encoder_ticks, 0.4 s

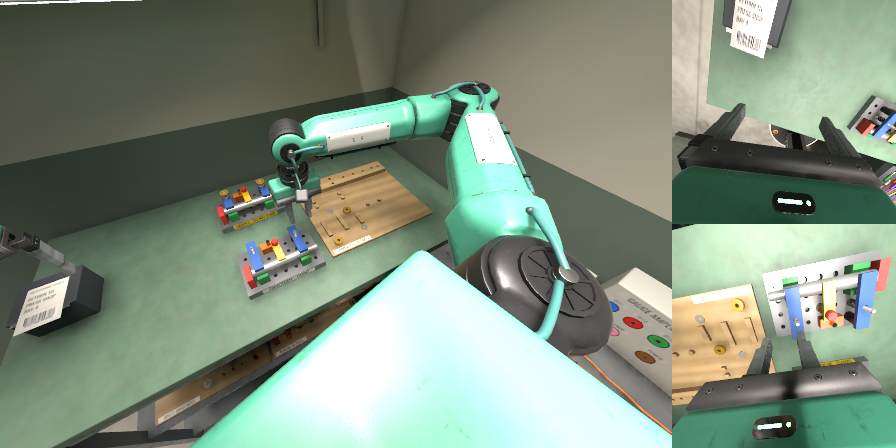R joints 98 55 -99 120 -87 85 76, 495 -242 1001, 0 0 -100, 20 98 0, 36. L joints 98 48 -86 105 -82 98 -123, 566 239 1093, 0 0 -100, 0 -100 0, 110. Torso joints 645. Base. Head -40 48. Camera 116 -49 1434, 51 -43 -75, -64 -77 0
3166,2678,922,3416,1054,3019,2909,36,3167,2598,1068,3242,1115,3166,653,110,645,0,0,2048,1595,2597

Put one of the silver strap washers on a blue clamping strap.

3157,2763,930,3325,1049,3040,2735,36,3167,2597,1068,3241,1115,3166,653,110,645,0,0,2048,1595,2597
